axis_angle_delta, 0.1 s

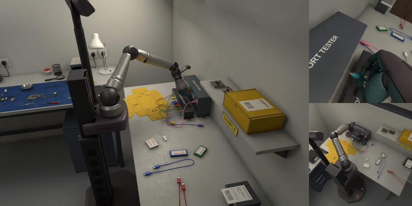R 605 211 960, 29 0 -96, 1 -100 0, 0, tips 18 36 105, 19 55 107, 7 45 63, -10 43 56, -22 42 51. Base. Camera 146 -1200 1819, 13 84 -53, 98 -17 -4

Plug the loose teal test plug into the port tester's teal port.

position: 0.9 0.0 0.0; thumb: 0.2 1.4 -0.7; index: 0.3 -1.3 -0.8; middle: 0.0 0.0 0.0; ring: 0.0 0.0 0.0; little: 0.1 -0.1 0.1
base: 0.0 0.0 0.0
